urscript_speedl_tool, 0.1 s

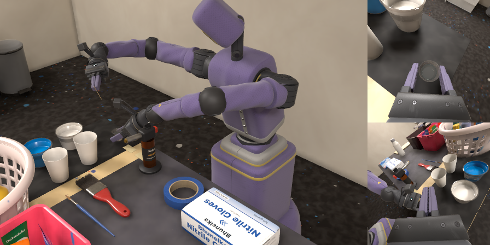R -310 604 1229, 5 30 -95, -98 21 1, 1. L -254 772 1196, -78 57 24, 29 0 96, 42. Camera 792, -2 52 85, 100 4 0

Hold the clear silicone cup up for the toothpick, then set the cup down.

speedl(in_tool([0.000, 0.000, 0.000, 0.00, 0.00, 0.00]), a=5) # right
rq_move(254) # right
speedl(in_tool([0.003, 0.003, -0.005, 0.00, 0.00, 0.00]), a=5) # left
rq_move(109) # left
